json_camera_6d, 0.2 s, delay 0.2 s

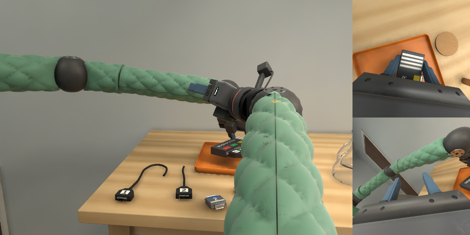R 66 -60 622, -52 -24 82, 76 31 57, 58. L 235 83 915, 37 76 53, 74 10 -67, 56. Camera 313, -1 -98 -19
{"right": {"position": [0.066, -0.060, 0.622], "rotation": [0.389, -0.921, -0.025, 0.761, 0.305, 0.573], "gripper": 0.058}, "left": {"position": [0.235, 0.083, 0.915], "rotation": [0.560, -0.643, 0.522, 0.739, 0.104, -0.666], "gripper": 0.056}}

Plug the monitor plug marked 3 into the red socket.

{"right": {"position": [0.066, -0.061, 0.622], "rotation": [0.388, -0.921, -0.025, 0.761, 0.305, 0.572], "gripper": 0.058}, "left": {"position": [0.236, 0.112, 0.921], "rotation": [0.564, -0.643, 0.518, 0.739, 0.113, -0.664], "gripper": 0.046}}
